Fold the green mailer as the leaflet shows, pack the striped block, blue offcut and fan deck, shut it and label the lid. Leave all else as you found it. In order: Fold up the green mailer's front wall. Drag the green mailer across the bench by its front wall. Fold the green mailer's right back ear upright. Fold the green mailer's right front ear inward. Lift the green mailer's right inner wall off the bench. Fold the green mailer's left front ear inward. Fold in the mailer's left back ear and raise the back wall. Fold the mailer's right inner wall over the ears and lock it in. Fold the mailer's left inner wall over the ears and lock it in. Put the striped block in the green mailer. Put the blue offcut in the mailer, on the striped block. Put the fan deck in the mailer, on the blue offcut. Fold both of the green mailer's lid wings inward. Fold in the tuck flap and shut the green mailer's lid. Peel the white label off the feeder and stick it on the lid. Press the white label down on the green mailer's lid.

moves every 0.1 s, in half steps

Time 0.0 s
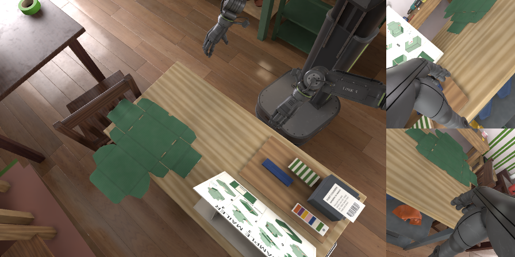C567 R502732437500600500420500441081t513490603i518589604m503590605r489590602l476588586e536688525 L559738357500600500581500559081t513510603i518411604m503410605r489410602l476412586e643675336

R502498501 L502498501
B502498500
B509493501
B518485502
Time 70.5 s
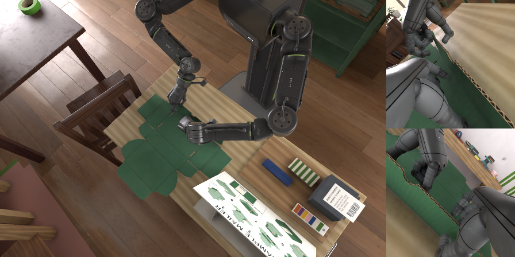C567 R456759381487598483441479422020t513515590i514560591m505536560r492534552l482533548e431704467 L470765359507600506564500423061t513511603i513412604m505463562r492467556l482467550e552707337

Rl500500501
Rr500500502l500500501
Rt500501500
Rr500500502l501500501
R501492502500498500500
R502474507500492500500
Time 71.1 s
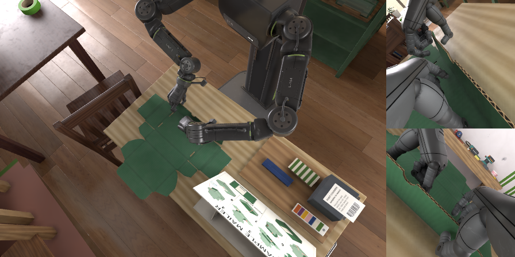C567 R456759381487598483441479422018t514518590i514561591m505537562r492534555l482533549e431704467 L470765359507600506564500423061t513511603i513412604m505463562r492467556l482467550e552707337

R503452511500484500500 L501498502
R504438518500478500500e481452532 L506498510
R501440519500474500500 L510498517
R495460519500472500500 L518498526
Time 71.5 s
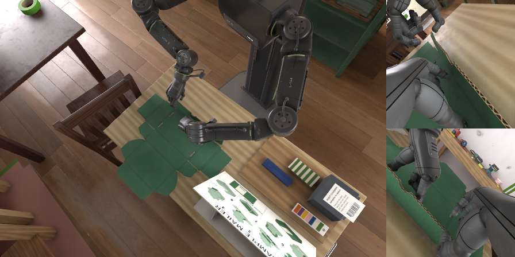C567 R456750383489598482450479416018t514518590i514561591m505537562r492534555l482533550e429697472 L470764360507600506564500423061t513511603i513412604m505463562r492467556l482467550e553707337

R489480518502474499500 L524498535e518494494
R485494519502476499500 L534498551e527492493
R482498520502478499500 L545498564e533492492
R480498521504478499500 L558500576i500499500e541496492
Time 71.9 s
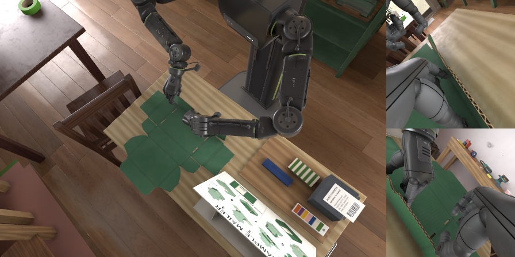C567 R454748386492598482463480409018t514518590i514561591m505537562r492534555l482533550e427694479 L475764367507600506564500423061t513511603i513412604m505463562r492467556l482467550e557705336

R477498523505480497500 L570500581e545496493
R475498524507480498500 L581500584e553496494
R472498526507480498500 L585498583e553496496
R470500527509480498500 L583498578e551498497
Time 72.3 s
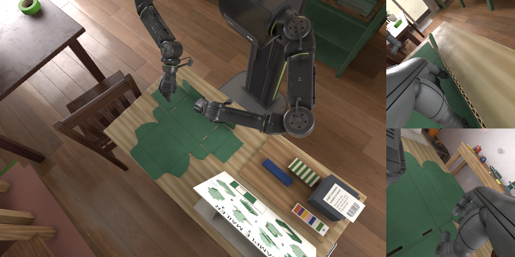C567 R450748390496599485475484405018t514518590i514561591m505537562r492534555l482533550e426690486 L488764381507600505564500423061t513511603i513412604m505463562r492467556l482467550e566704335

R468500529509482498500 L575498568e542498499
R465502532511482499500 L557498550
R464504534513482497500 L535498532
R462504535513482497500 L502498509499502502500
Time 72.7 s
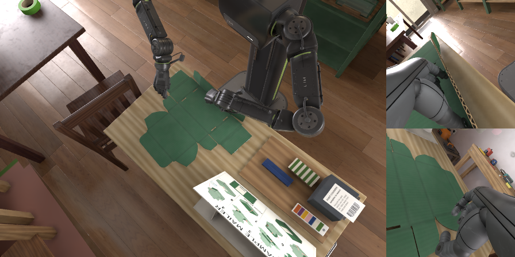C567 R444749396498600490485490402018t514518590i514561591m505537562r492534555l482533550e426685491 L499764390507600506564500423061t513511603i513412604m505463562r492467556l482467550e572704335

R460504535513484497500 L466498487
R457506536513486499500 L422494460497500505500
R462506535513488499500e503474513 L378490436494500507500
R475504524 L336486410491500510500
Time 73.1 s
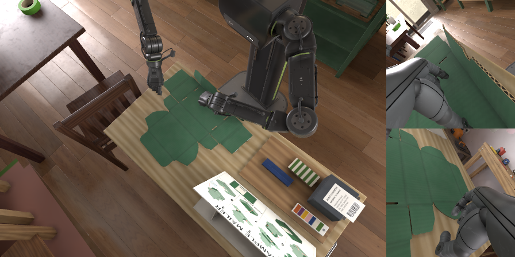C567 R437750402500600498494498400018t514518590i514561591m505537562r492534555l482533550e426680495 L488764385505600504564500423061t513511603i513412604m505463562r492467556l482467550e565705335

R488500513 L324484405491500510500e372502522
R497500503502498501500 L374486431
L437490466
R504498501
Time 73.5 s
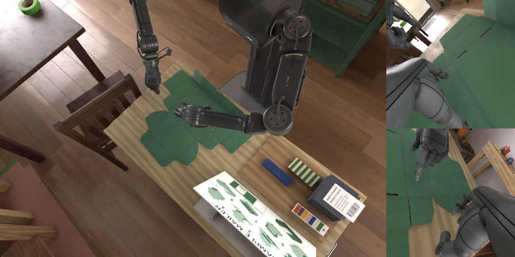C567 R435750403500600500496500400018t514518590i514561591m505537562r492534555l482533550e426679496 L465762373501600501564500423061t513511603i513412604m505463562r492467556l482467550e549705338

hold
hold
L500500500
hold
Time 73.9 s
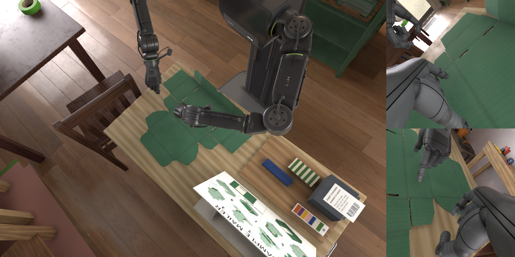C567 R435750403500600500496500400018t514518590i514561591m505537562r492534555l482533550e426679496 L464762372500600500564500423061t513511603i513412604m505463562r492467556l482467550e549705338

R501498502
hold
hold
hold
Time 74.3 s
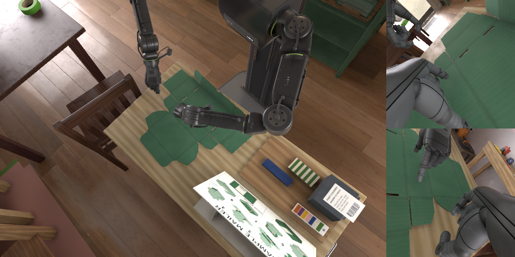C567 R435750403500600500496500400018t514518590i514561591m505537562r492534555l482533550e426679496 L464762372500600500564500423061t513511603i513412604m505463562r492467556l482467550e548705338

hold
R502492501e499494496 L502492501e498494501
R504478501e499478496 L502478501e498478501
R504458501e499460496 L502458501e498460501
R504444501e501446498 L501444502e498446499
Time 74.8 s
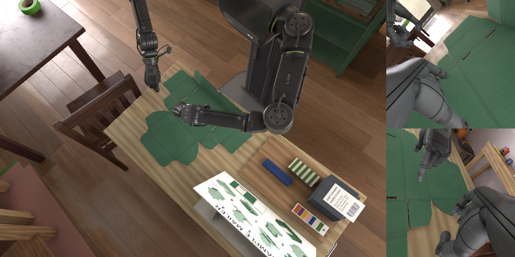C567 R435746403500600500496500400018t514518590i514561591m505537562r492534555l482533550e426676496 L464757372500600500564500423061t513511603i513412604m505463562r492467556l482467550e549702338

R501436502e500444500 L501436502e498446499
R501440502e500446500 L501438502e498448499
R502450501e499452498 L502450501e499452502
R502470501e500466494 L502470501e498464501
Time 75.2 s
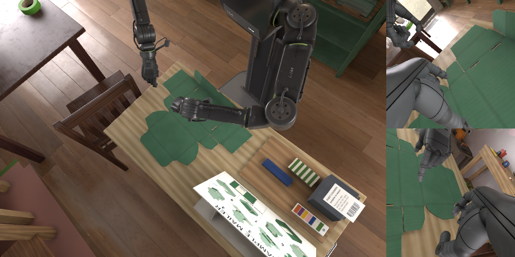C567 R435736404500600500496500400018t514518590i514561591m505537562r492534555l482533550e426666496 L464748372500600500564500423061t513511603i513412604m505463562r492467556l482467550e549692338

R502486501 Le495482503
hold
hold
hold
hold
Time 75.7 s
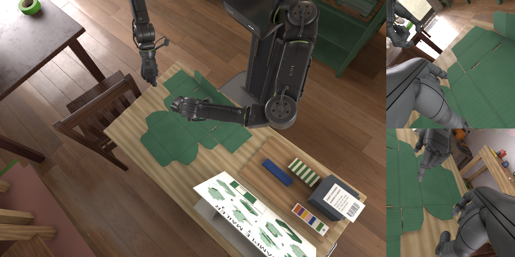C567 R435735403500600500496500400018t514518590i514561591m505537562r492534555l482533550e426664496 L464747372500600500564500423061t513511603i513412604m505463562r492467556l482467550e548690338

B494505501
B483514503
B471523505
B464529506
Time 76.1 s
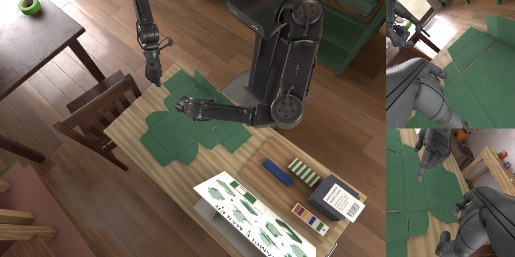C567 R442736403501600500497500400018t514518590i514561591m505537562r492534555l482533550e434664495 L471747372501600500564500423061t513511603i513412604m505463562r492467556l482467550e558690338

B464530506
B470525505
B482515503
hold
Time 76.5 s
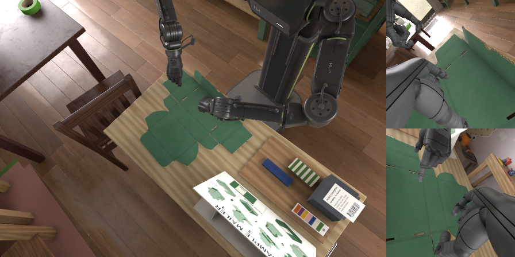C567 R462734401499600500498500400018t514518590i514561591m505537562r492534555l482533550e450664493 L492746370500600500566501424061t513511603i513412604m505463562r492467556l482467550e575690338

hold
hold
hold
hold
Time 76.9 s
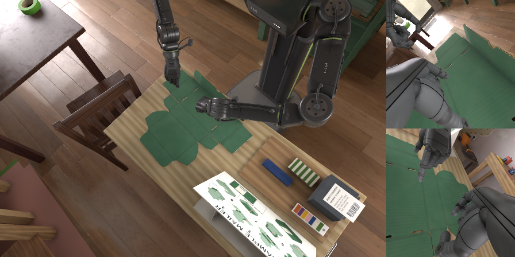C567 R459736401500600500498500400018t514518590i514561591m505537562r492534555l482533550e449664493 L489747371501600500566500424061t513511603i513412604m505463562r492467556l482467550e575690338

hold
hold
hold
hold
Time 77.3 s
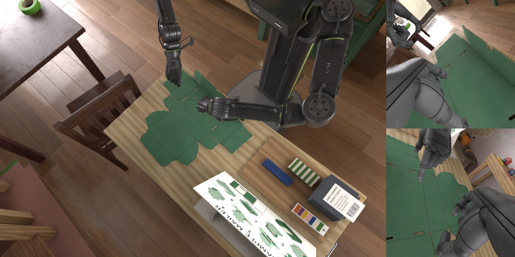C567 R460735401500600500498500400018t514518590i514561591m505537562r492534555l482533550e449664493 L490747371500600500566500424061t513511603i513412604m505463562r492467556l482467550e575690338

hold
hold
hold
Re498530506
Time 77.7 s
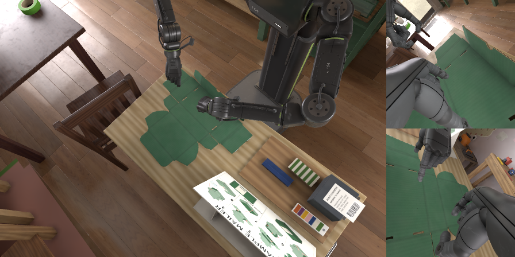C567 R460735401500600500498500400018t514518590i514561591m505537562r492534555l482533550e449664493 L490747371500600500566500424061t513511603i513412604m505463562r492467556l482467550e575690338

R502500501e498558516 Le498502501
Re501578521 Le498504501
Re503582519
Re507580514
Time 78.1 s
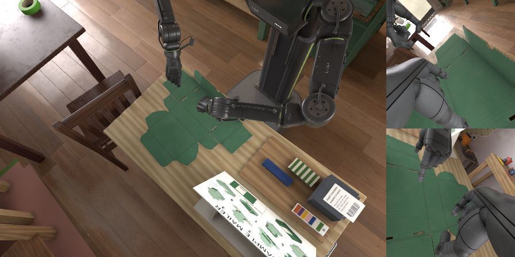C567 R461735401500600500499500400018t514518590i514561591m505537562r492534555l482533550e449674497 L490747371500600500566500424061t513511603i513412604m505463562r492467556l482467550e575690338

Re511584513
Re514582510
Re517582505
Re522586502
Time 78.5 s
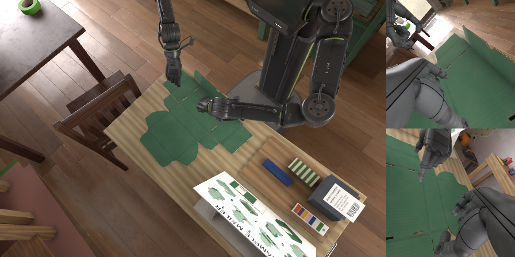C567 R461735401500600500499500400018t514518590i514561591m505537562r492534555l482533550e451688499 L490747371500600500566500424061t513511603i513412604m505463562r492467556l482467550e575690338

Re523578498
hold
hold
hold
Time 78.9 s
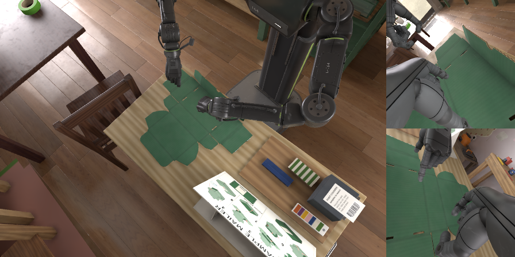C567 R460735401500600500498500400018t514518590i514561591m505537562r492534555l482533550e454698499 L490747371500600500566500424061t513511603i513412604m505463562r492467556l482467550e575690338

hold
hold
Le500524506
Le503546513
Le507564520
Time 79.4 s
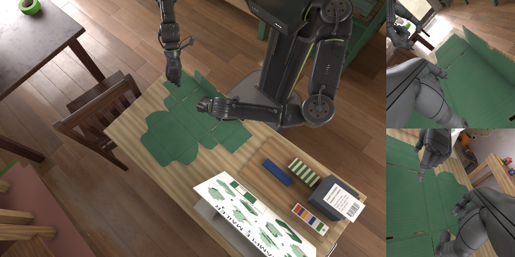C567 R460735401500600500498500400018t514518590i514561591m505537562r492534555l482533550e454698499 L490747371500600500565500424061t513511603i513412604m505463562r492467556l482467550e575693339

Le506568524
Le503568528
Le500554525
hold
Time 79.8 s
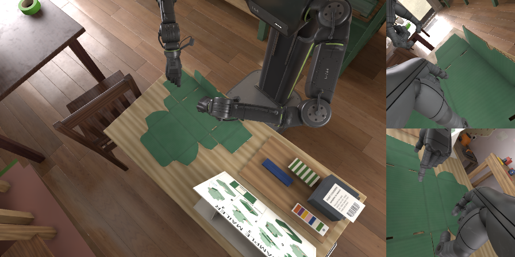C567 R461735401500600500498500400018t514518590i514561591m505537562r492534555l482533550e454698499 L490747371500600501566500424061t513511603i513412604m505463562r492467556l482467550e577704343

hold
hold
hold
R476518498494478498500 L501520502
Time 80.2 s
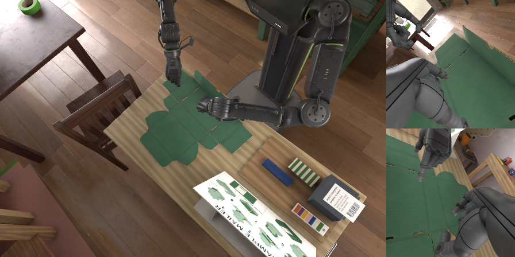C567 R460735401500600500499500400018t514518590i514561591m505537562r492534555l482533550e454698499 L490747371500600500566500424061t513511603i513412604m505463562r492467556l482467550e577706344

R450538495490458499500 L501540502
R430552492484444498500 L499556504
R430556492484446498500 L499556504
R436556493484452498500 L499552504499502502500
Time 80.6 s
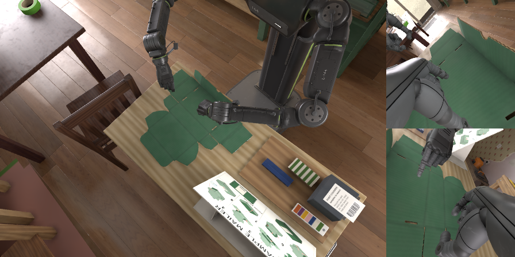C567 R449744400503600493529492405018t514518590i514561591m505537562r492534555l482533550e455700497 L490756371500600500565500424061t513511603i513412604m505463562r492467556l482467550e577709346

R446556494486460498500 L501546502
R454556494490470499500 L502542501
R462556494494478498500 L502536501
R469558494 L502534501
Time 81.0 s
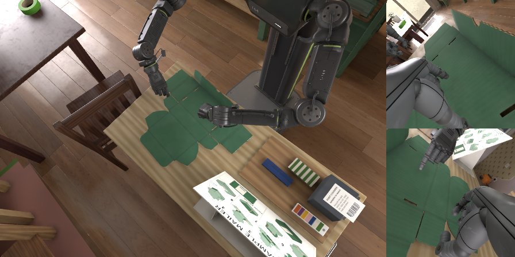C567 R441754398507599488545486412018t514518590i514561591m505537562r492534555l482533550e457705490 L490763371500600500565500424061t513511603i513412604m505463562r492467556l482467550e576712348

R475556493 L501530502
R481556495 L501526502
R486552496 L504520501
R492538498 L504520501
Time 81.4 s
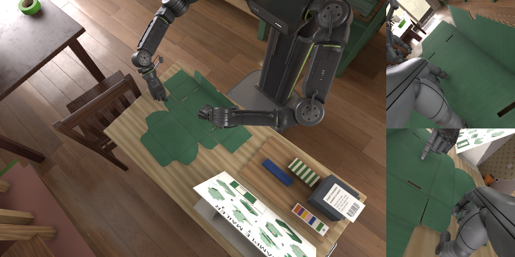C567 R438764397507599488546486412018t514518590i514561591m505537562r492534555l482533550e459709484 L489766372499600500565501424063t512513603i512411604m505463562r492467556l482467550e576714349

Lt500498501
Lt501497501
hold
Lt501496502i501499500
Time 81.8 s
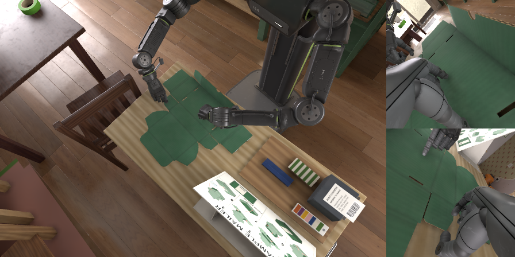C567 R437765397507599488546486412018t514518590i514561591m505537562r492534555l482533550e460710483 L489766372499600500565501424063t512513602i512411604m505463562r492467556l482467550e576714349

hold
Lt501495502
hold
R499498498
Lt501494502
hold
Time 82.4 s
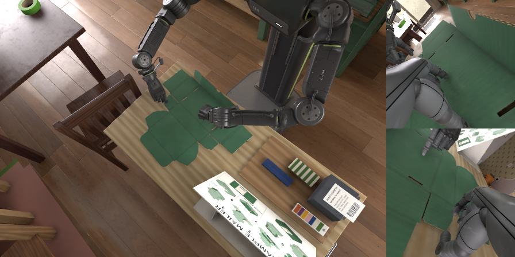C567 R437765397507599488546486412018t514518590i514561591m505537562r492534555l482533550e460710482 L489766371499600500565501424063t513512603i513411604m505463562r492467556l482467550e576714349

Lt501494502
hold
Lt501493502i501500500
R500506500496500499500
R500514500491500495500 L504520501
R500520500487500494500 L504522501t501492502
